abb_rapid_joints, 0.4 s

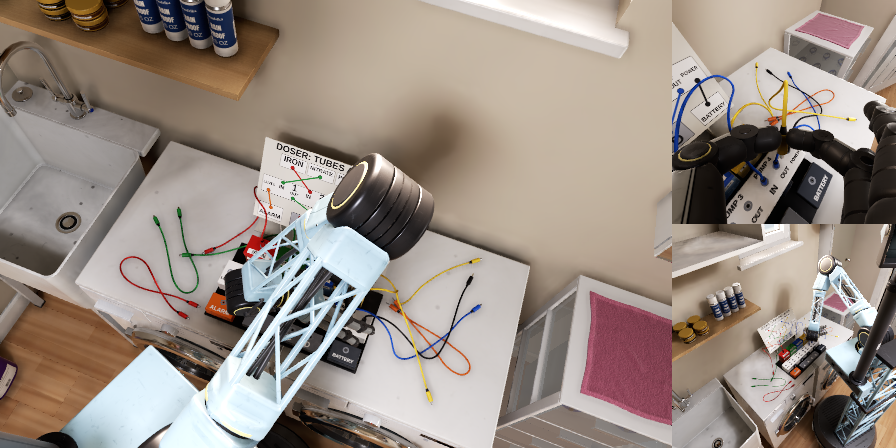R joints 3 58 35 141 60 -89 85, 558 50 244, 67 -52 -53, -61 -79 1, 3, tips 0 -15 159, 30 95 176, 0 12 161, -30 101 174. Torso joints 764. Base. Camera 169 -161 1401, 39 28 -88, 64 -76 5
MoveAbsJ [2.9,57.6,35.0,141.2,60.1,-89.5,85.1], vmax, fine, tool0;
g_MoveTo 3.5;
Set_thumb [0.0,-14.7,158.8];
Set_index [30.3,95.3,175.9];
Set_middle [0.0,12.1,160.7];
Set_ring [-30.3,101.4,174.3];
Set_torso [764.1];
Set_base [0.0,0.0,0.0];

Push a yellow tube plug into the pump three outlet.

MoveAbsJ [-10.3,71.5,27.3,135.9,57.6,-107.0,94.8], vmax, fine, tool0;
g_MoveTo 0.0;
Set_thumb [0.0,0.8,148.0];
Set_index [30.3,96.1,176.0];
Set_middle [0.0,-12.5,144.0];
Set_ring [-30.3,107.6,169.6];
